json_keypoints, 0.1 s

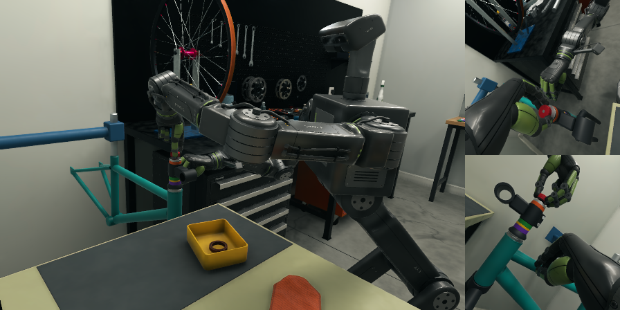R 526 -93 18, 62 36 -70, 61 33 72, 0, tips 14 41 124, 21 51 126, 4 50 125, -12 51 122, -28 53 109. L 525 -4 147, 1 1 -100, 2 100 1, 18, tips 17 -31 124, 24 -64 125, 5 -65 125, -10 -43 56, -22 -42 51. Base. Camera 414 896 414, -6 -96 -28, -100 5 6
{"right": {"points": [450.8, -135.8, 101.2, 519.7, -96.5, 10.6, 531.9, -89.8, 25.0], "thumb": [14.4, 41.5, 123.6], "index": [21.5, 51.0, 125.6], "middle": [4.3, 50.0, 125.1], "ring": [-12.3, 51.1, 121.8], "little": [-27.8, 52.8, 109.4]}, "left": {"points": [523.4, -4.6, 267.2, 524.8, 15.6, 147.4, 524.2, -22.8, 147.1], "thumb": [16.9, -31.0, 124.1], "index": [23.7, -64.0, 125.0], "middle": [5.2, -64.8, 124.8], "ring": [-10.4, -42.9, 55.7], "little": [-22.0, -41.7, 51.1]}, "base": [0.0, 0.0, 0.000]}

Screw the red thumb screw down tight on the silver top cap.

{"right": {"points": [451.1, -135.9, 101.0, 520.0, -96.5, 10.4, 532.2, -89.9, 24.8], "thumb": [14.6, 43.6, 123.0], "index": [20.7, 48.1, 124.6], "middle": [4.4, 49.4, 124.7], "ring": [-12.3, 51.2, 121.8], "little": [-27.6, 53.5, 109.4]}, "left": {"points": [525.9, -4.9, 268.2, 532.1, 6.2, 148.3, 521.6, -15.1, 148.2], "thumb": [14.8, -52.0, 117.0], "index": [22.0, -54.5, 122.0], "middle": [5.8, -55.5, 121.4], "ring": [-10.7, -42.4, 56.0], "little": [-21.4, -41.3, 51.3]}, "base": [-0.1, -0.1, 0.000]}
